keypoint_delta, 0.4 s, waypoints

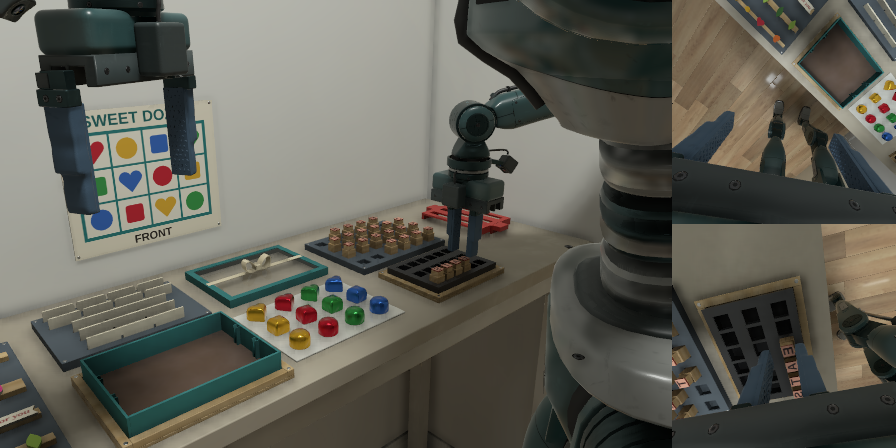R 209 338 888, -1 100 0, 66 1 -75, 27. L -156 103 431, 0 100 0, 34 0 94, 110. Base. Camera 398, 0 32 95, 100 1 0

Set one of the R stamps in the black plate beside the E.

R457499639503501500503500500 L500500500 B500500500
